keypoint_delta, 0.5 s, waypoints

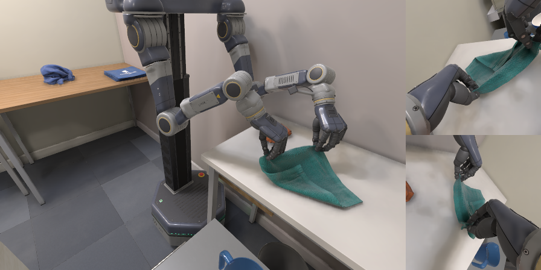R 214 371 483, 4 100 -1, 92 -4 -40, 0, tips 16 38 125, 23 52 126, 4 50 125, -12 47 122, -28 49 110. L 389 375 523, 1 100 -4, -7 4 100, 3, tips 15 -35 125, 20 -52 126, 4 -54 126, -13 -47 122, -28 -49 109. Base. Camera 1313, 1 54 84, 100 -1 0

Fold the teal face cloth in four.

R483407505515501493512498489t501520493i498488495m500497498r500500500l500501500 L463405557503500481513498492t502481493i500513495m500506497r500499500l500500500
